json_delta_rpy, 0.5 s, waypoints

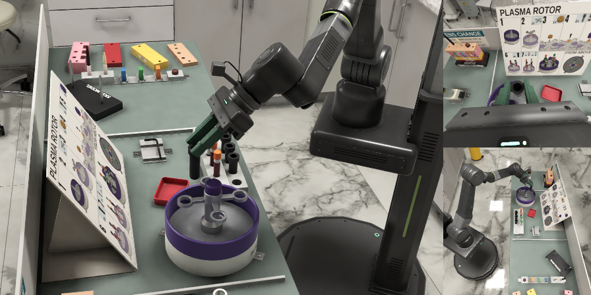R 319 673 250, 58 41 -70, 58 -81 0, 28. Base. Camera -34 1623 932, 25 -79 -56, -95 -32 4

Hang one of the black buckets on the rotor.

{"arm": {"position": {"x": 6.9, "y": 34.8, "z": -24.3}, "rotation": {"roll": 0.1, "pitch": -0.1, "yaw": 0.7}, "grip": 0.21}, "base": {"forward": -0.2, "left": 0.0, "turn_left": 0.0}}
